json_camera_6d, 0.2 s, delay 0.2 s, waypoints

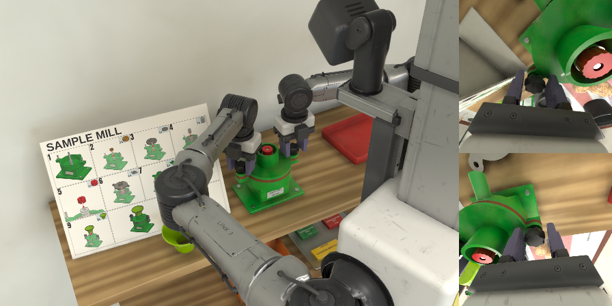R 172 -16 1415, 5 77 63, 91 -30 29, 40. L 31 32 1368, 5 77 64, 90 24 -36, 40. Base. Camera 1026, -5 -77 -64
{"right": {"position": [0.172, -0.016, 1.415], "rotation": [-0.414, -0.562, 0.716, 0.909, -0.299, 0.291], "gripper": 0.040}, "left": {"position": [0.031, 0.032, 1.368], "rotation": [0.432, -0.591, 0.681, 0.900, 0.242, -0.361], "gripper": 0.040}, "base": [0.000, 0.000, 0.000]}

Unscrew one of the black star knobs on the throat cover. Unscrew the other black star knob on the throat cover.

{"right": {"position": [0.172, -0.017, 1.414], "rotation": [-0.414, -0.562, 0.716, 0.909, -0.299, 0.291], "gripper": 0.000}, "left": {"position": [0.031, 0.032, 1.368], "rotation": [0.427, -0.594, 0.682, 0.902, 0.234, -0.361], "gripper": 0.000}, "base": [0.000, 0.000, 0.000]}
